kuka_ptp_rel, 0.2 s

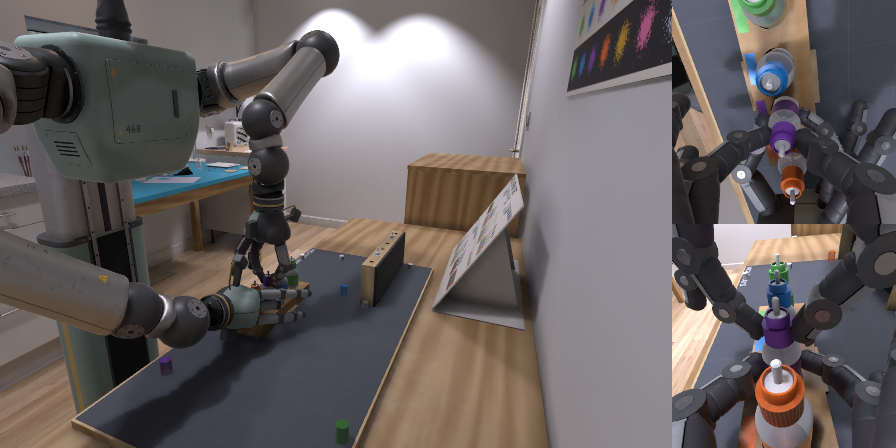R joints 61 53 -110 105 1 29 136, 418 -27 64, 2 96 -27, 100 -2 0, 22, tips 0 -22 144, 23 87 141, 0 18 146, -23 77 145. L joints 107 3 -119 106 -58 11 -3, 418 -20 102, -4 1 -100, 97 -24 -4, 14, tips 0 16 144, 23 -78 145, 0 -16 146, -23 -78 145. Torso joints 753. Base. Camera 815 -634 440, -36 89 -29, 92 38 2

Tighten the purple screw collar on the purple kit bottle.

R: PTP_REL {A1 0.03, A2 0.14, A3 0.01, A4 -0.01, A5 -0.05, A6 0.15, A7 -0.01}
R: GRIP(22.9)
R: SET_thumb({thumb_x 0.0, thumb_y -8.1, thumb_z 2.0})
R: SET_middle({middle_x 0.0, middle_y 13.4, middle_z 4.3})
L: PTP_REL {A1 0.10, A2 -0.03, A3 0.13, A4 0.01, A5 -0.09, A6 0.12, A7 0.06}
L: GRIP(14.8)
L: SET_thumb({thumb_x 0.0, thumb_y 9.1, thumb_z 3.0})
L: SET_middle({middle_x 0.0, middle_y -14.5, middle_z 5.3})
